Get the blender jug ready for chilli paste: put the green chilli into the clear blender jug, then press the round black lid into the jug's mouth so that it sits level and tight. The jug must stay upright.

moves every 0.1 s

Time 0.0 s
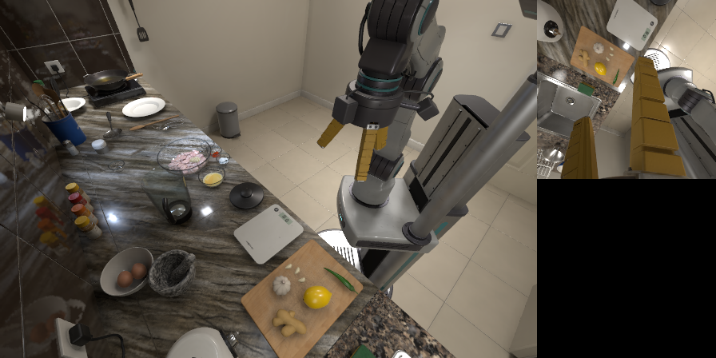C545 R544575342500600500508500600101e582550383

R499500501500500500497
R500506500500499500500
R501516499500498500492
R503528496500496500500
R504539494500494500486
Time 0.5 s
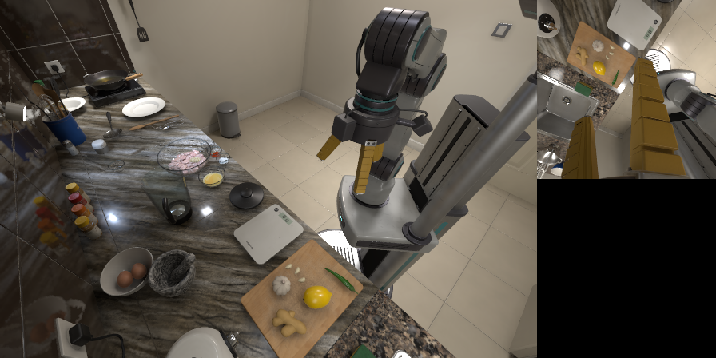C545 R545584340500600500504500600096e585549386

R504545493500493500500
R504547492499493500488
R505548492499493500500
R505548492499493500491
R505548492499493500500
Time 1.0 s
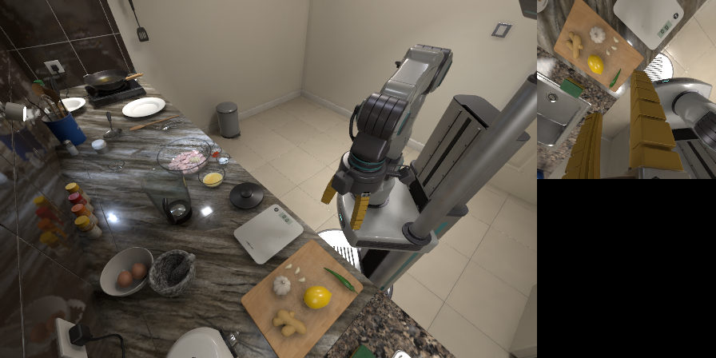C545 R548611335500600500490500600075e589548388

R504548492499493500492
R504548492500493500500
R505548492500493500492
R505548492499493500500
R505548491499493500494
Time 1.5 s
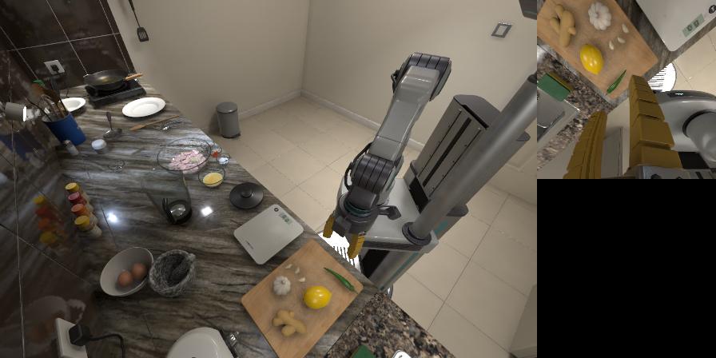C545 R551639330500600501477500597063e585550381

R506548489499494500500
R508546486499495500497
R510543483499496500500
R511540481499497500500
R510533483
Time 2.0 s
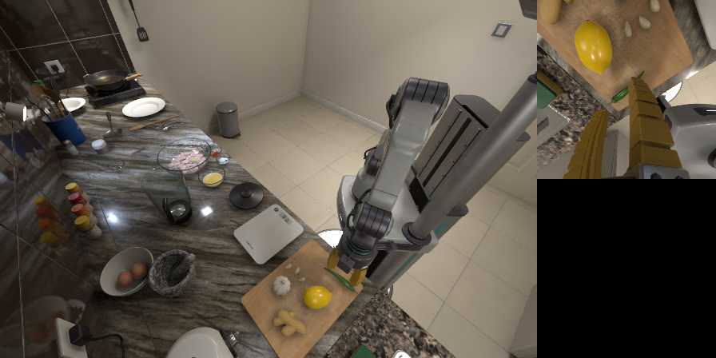C545 R557663320500600501469500595059e580557366

R508523487
R504513492
R501504497
R500500500
hold
hold
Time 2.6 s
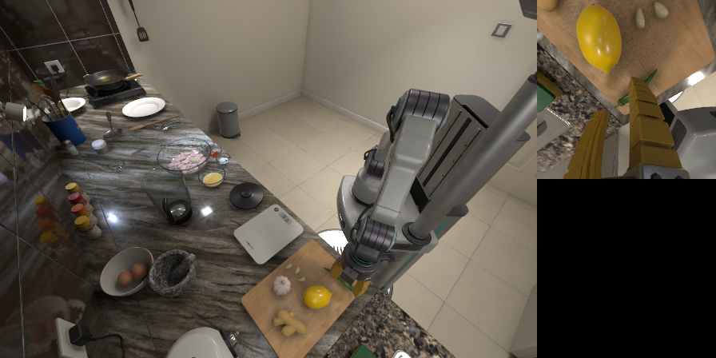C545 R559668317500600500469500595059e579560360

hold
hold
R498499502
hold
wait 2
R499509500499500500500
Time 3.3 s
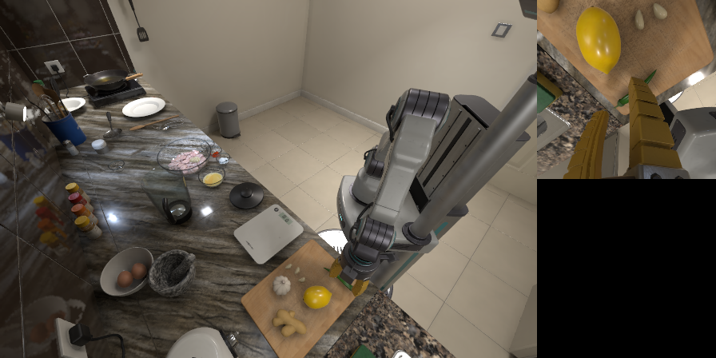C545 R558668317500600500469500595059e579560360

R499519499498501501500
R499525499497501501500
R499525500497501502500
R499520500497500501500
R499514501498500501500
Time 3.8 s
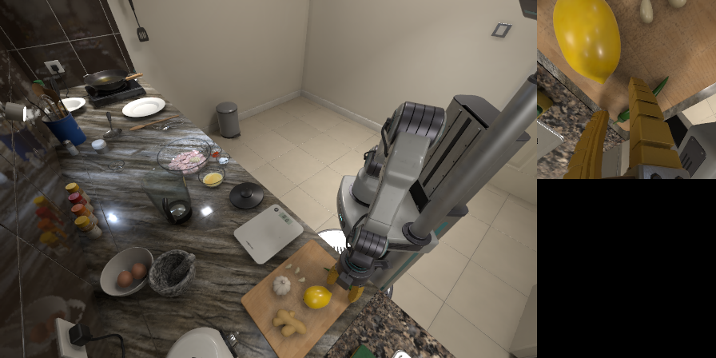C545 R558680316498600496470503595059e576565354

R499507501
hold
R499503500
hold
hold
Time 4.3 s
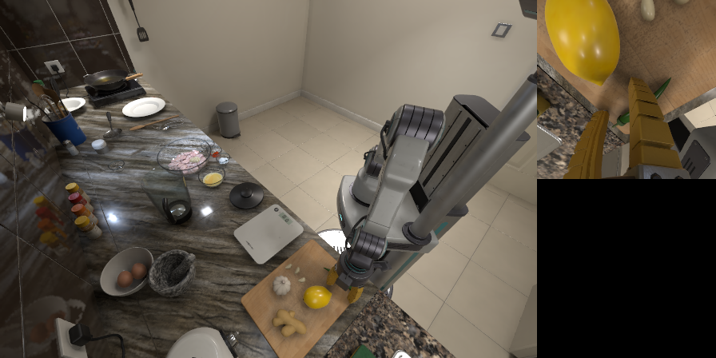C545 R558681317498600496470504595059e576565354

R499502500502500499500
R499500501504500498460
R499499501503500498460
R500499501501500499460
R500499501500500500460
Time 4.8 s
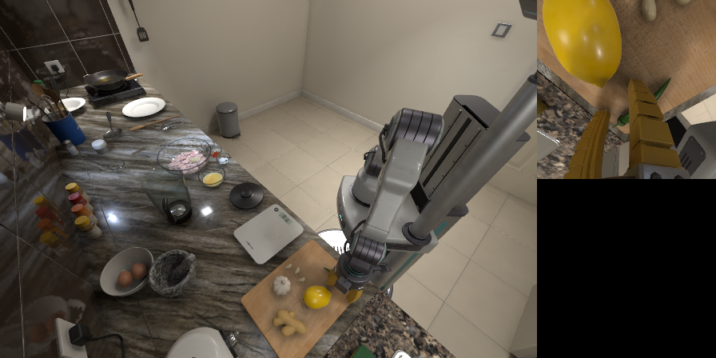C545 R558681316500600501470499595051e575567352

R499500501499500500463
R499500501
hold
hold
hold
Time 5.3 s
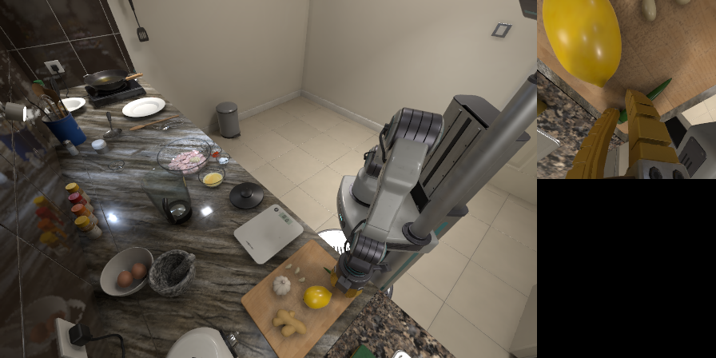C545 R558681316500600500470500595022e575566352

hold
hold
hold
R499497501
R500491501e500492500
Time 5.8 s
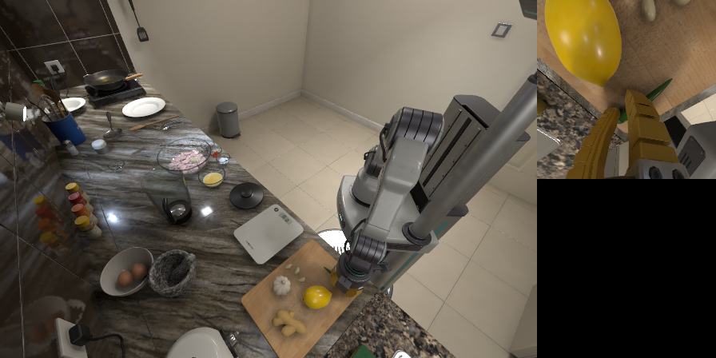C545 R558680316500600500470500595021e576566353

R500484501e500484499
R500478501e500479500
R499475501e501478501
R499475501e501478502
R499479501e500481500
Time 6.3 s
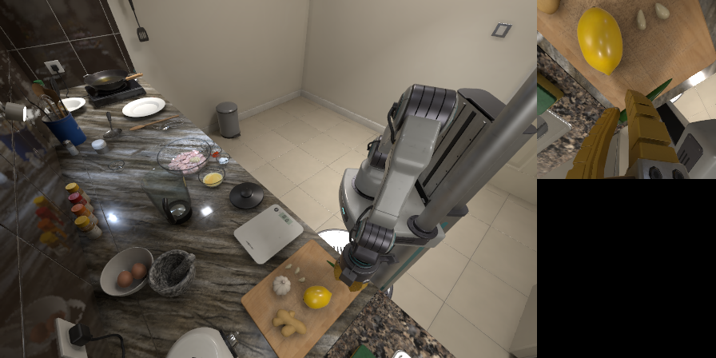C545 R558667316500600500470500595021e576555354

R500482501e499482498
R500481501e499481498
R499483501e499482497
R499490501e498488496
hold
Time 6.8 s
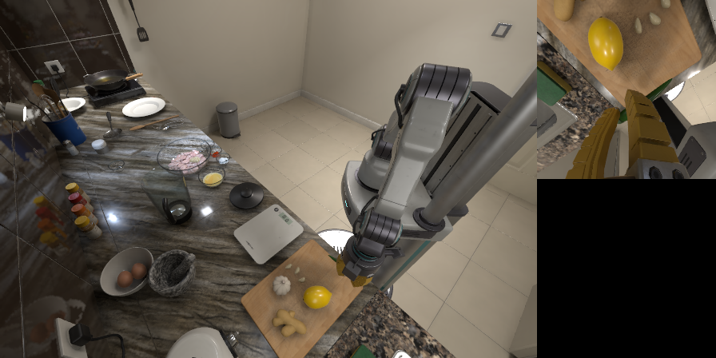C545 R558660316500600500470500595021e575545352

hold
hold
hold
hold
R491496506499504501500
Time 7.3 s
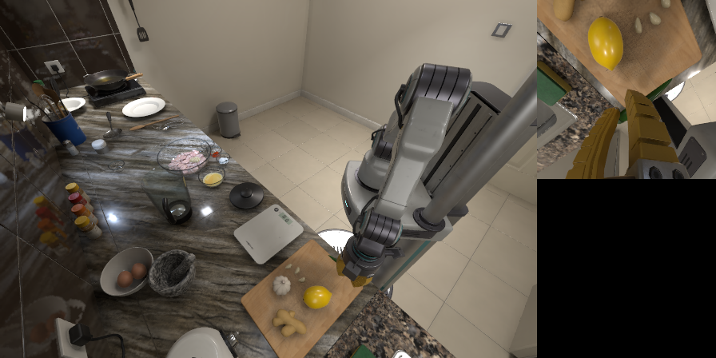C545 R558660317500600500471500596021e575545352

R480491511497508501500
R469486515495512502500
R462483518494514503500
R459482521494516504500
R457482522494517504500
